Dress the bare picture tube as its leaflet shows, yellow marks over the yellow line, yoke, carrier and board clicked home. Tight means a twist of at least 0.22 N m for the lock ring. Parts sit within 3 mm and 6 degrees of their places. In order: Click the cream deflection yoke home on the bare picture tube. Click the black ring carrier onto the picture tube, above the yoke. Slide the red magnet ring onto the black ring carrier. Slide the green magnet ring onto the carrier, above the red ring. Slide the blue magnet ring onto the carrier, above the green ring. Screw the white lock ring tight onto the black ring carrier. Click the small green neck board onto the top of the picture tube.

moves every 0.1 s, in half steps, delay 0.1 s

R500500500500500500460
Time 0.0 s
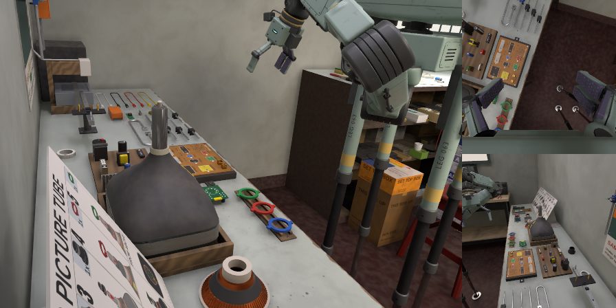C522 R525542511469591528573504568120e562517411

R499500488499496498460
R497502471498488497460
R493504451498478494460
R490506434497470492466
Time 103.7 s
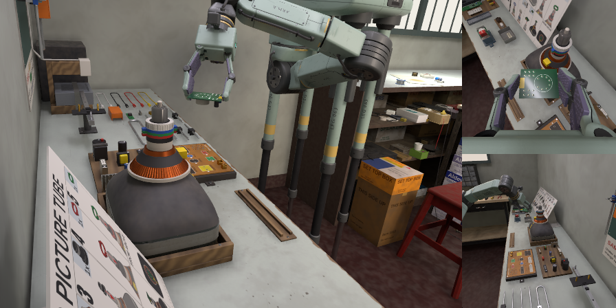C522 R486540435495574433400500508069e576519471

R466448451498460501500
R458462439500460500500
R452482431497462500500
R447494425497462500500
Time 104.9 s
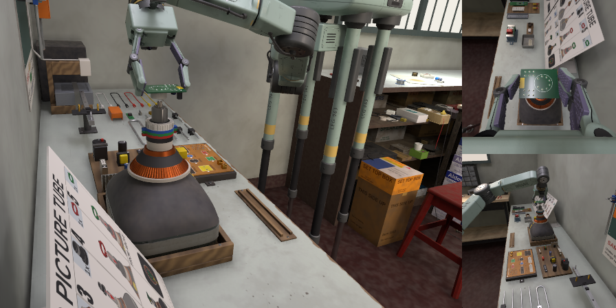C522 R469535411529574439409500458069e536513470

hold
R503510500
R504516502501500502500
R503522500
R502520499
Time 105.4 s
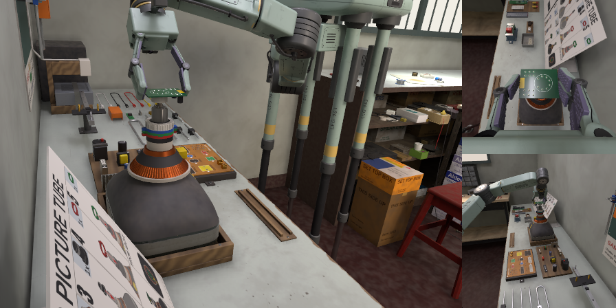C522 R469538411528574439409500458069e538514469

R502522499503500500500
R502520499
R502528499
R500534497506500501500
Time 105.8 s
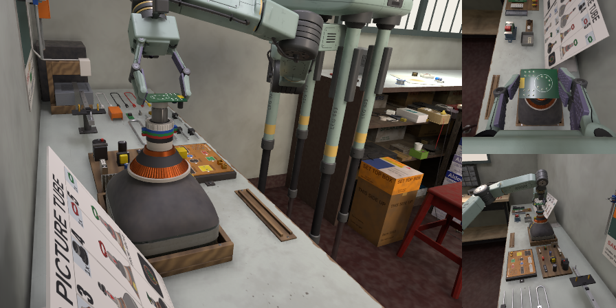C522 R470539411527574438409499458069e538515469

hold
hold
R500522497506500498500
R499510498504500499500
R500504500
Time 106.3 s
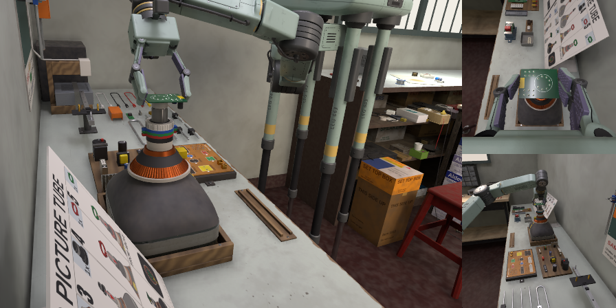C522 R470540411528574438409499458069e538515469

R500498500502500499500
hold
hold
R500498500500500500514
R500500500
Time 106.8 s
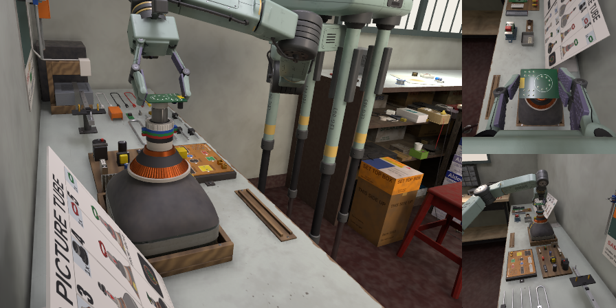C522 R469540411528574439409500458069e538515469

hold
hold
hold
hold
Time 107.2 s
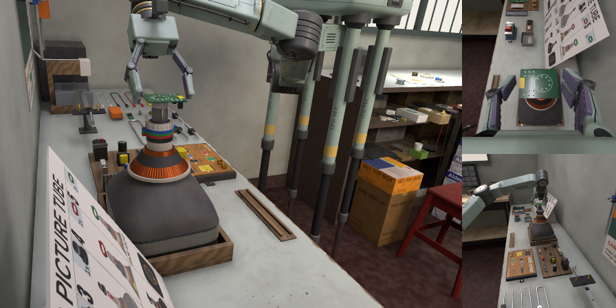C522 R469539411528574439409499458083e538515469

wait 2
R490492521500500500508
R479484547e486496505
R470476572500504500500
R474476584502508499500
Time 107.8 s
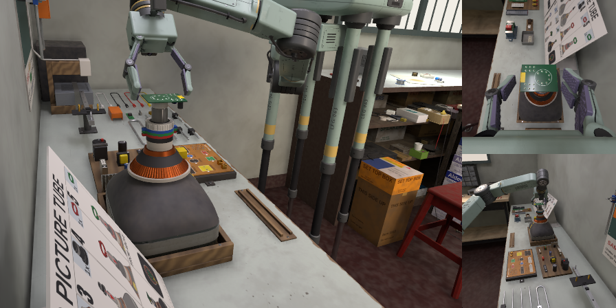C522 R467537417528574438409499458090e536514470

R493478588502518499500
R516484579500530500500
R533488565500534500500
R533490555502532499500
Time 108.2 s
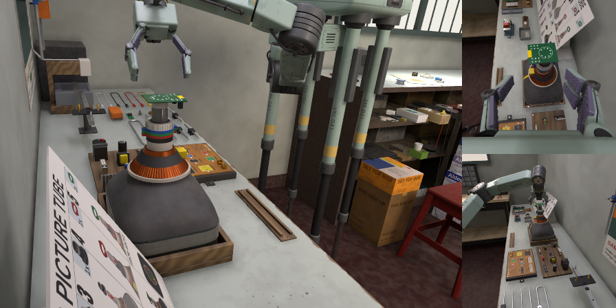C522 R467533434518573434404499473091e545510471

R525494539503524500500
R516498523503514500500
R508500511502506499500
hold
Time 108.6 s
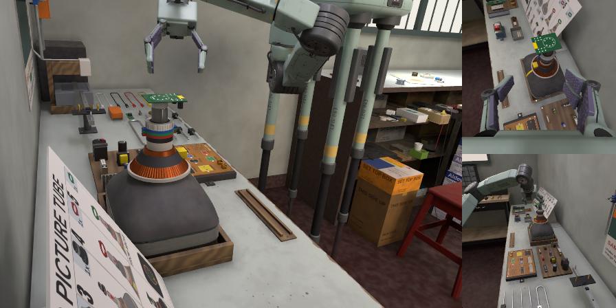C522 R471532441508574433401499487091e553511470

hold
hold
R502500499
hold
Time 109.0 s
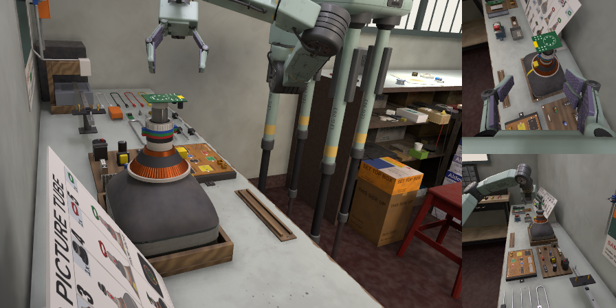C522 R471532442508574433401500488091e553510471

hold
hold
hold
hold
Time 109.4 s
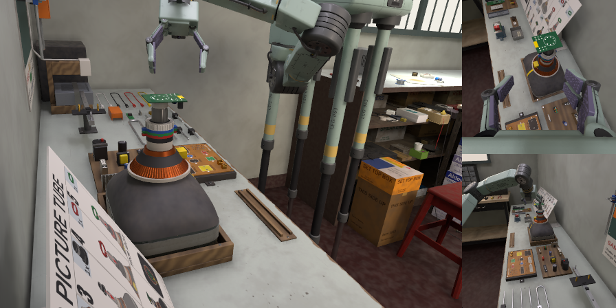C522 R471532442508574433401500488091e553510471

hold
hold
hold
hold
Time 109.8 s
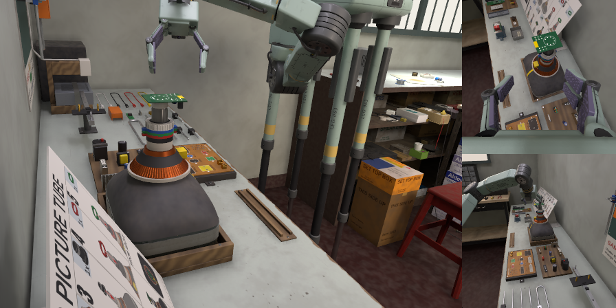C522 R471532442508574433401500488091e553510471

done
